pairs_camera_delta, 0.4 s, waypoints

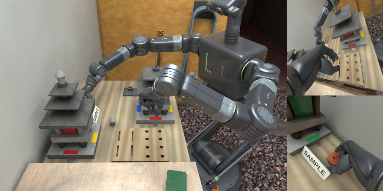R -304 81 1112, 14 95 27, -92 22 -32, 42, tips 15 8 124, 15 86 126, 7 44 75, -10 40 66, -21 39 60. L 41 59 806, 0 83 56, 46 50 -73, 20, tips 15 -29 125, 23 -64 125, 7 -64 125, -10 -40 66, -21 -39 59. Base. Camera 700, 0 -83 -56

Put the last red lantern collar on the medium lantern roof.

R: position x=-1 y=+1 z=+2 grip=-28 thumb thumb_x=+0 thumb_y=+13 thumb_z=+0 index index_x=+0 index_y=-12 index_z=+0 middle middle_x=+0 middle_y=+0 middle_z=+0 ring ring_x=+0 ring_y=+0 ring_z=+0 little little_x=+0 little_y=+0 little_z=+0 | L: position x=+0 y=+0 z=+0 grip=+1 thumb thumb_x=+0 thumb_y=+0 thumb_z=-1 index index_x=+0 index_y=+0 index_z=+0 middle middle_x=+0 middle_y=+0 middle_z=+1 ring ring_x=+0 ring_y=+0 ring_z=+0 little little_x=+0 little_y=+0 little_z=-1 | base forward=+0 left=+0 turn_left=+0.0
